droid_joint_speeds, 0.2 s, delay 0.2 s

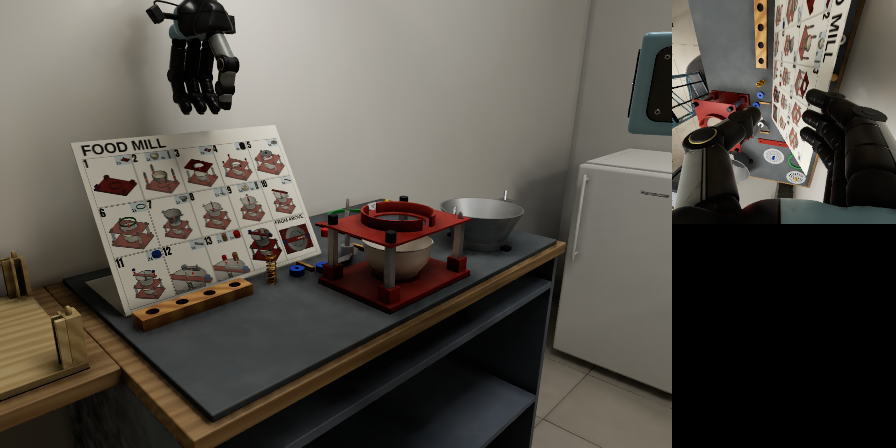R joints -1 49 -3 73 7 65 11, 843 12 341, -12 8 -99, 95 -26 -14, 56, tips 0 -44 176, 30 37 178, 0 36 178, -30 36 179. Torso joints 687. Base. Camera 175 722 393, 47 -83 -29, -87 -50 0

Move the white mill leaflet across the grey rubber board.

[0.00, 0.35, -0.02, -0.60, -0.01, 0.31, 0.09, 0.66, 0.000, 0.011, 0.001, 0.000, 0.005, 0.003, 0.000, 0.007, -0.003, 0.000, 0.005, 0.003, 0.001, 0.000, 0.000, 0.00]
